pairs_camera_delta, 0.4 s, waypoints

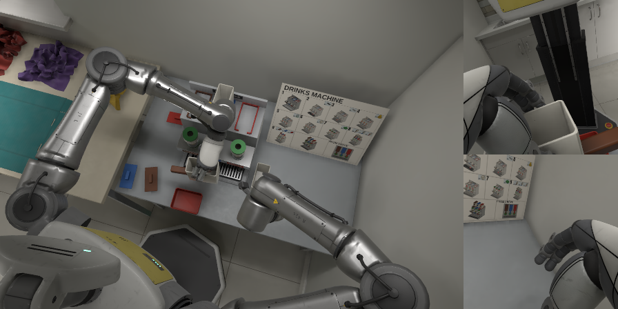R 153 164 949, 0 33 94, 93 -34 12, 66, tips 12 9 134, 26 92 136, 7 92 135, -11 43 71. L -118 44 1038, -33 40 86, 10 -88 45, 50, tips 13 -17 134, 26 -83 135, 8 -83 135, -11 -47 60. Base. Camera 1271, 0 -33 -94

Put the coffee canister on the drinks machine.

R: position x=+0 y=-1 z=+0 rotation rx=+0.0 ry=+0.1 rz=+0.0 grip=+1 thumb thumb_x=+0 thumb_y=-1 thumb_z=+0 index index_x=+0 index_y=+0 index_z=+0 middle middle_x=+0 middle_y=+0 middle_z=+0 ring ring_x=+0 ring_y=+0 ring_z=+0 | L: position x=-49 y=-66 z=-66 rotation rx=+0.3 ry=-8.1 rz=-24.3 grip=-14 thumb thumb_x=+5 thumb_y=-46 thumb_z=-15 index index_x=-3 index_y=+22 index_z=-5 middle middle_x=-2 middle_y=+25 middle_z=-9 ring ring_x=+0 ring_y=+0 ring_z=+0 | base forward=+0 left=+0 turn_left=+0.0
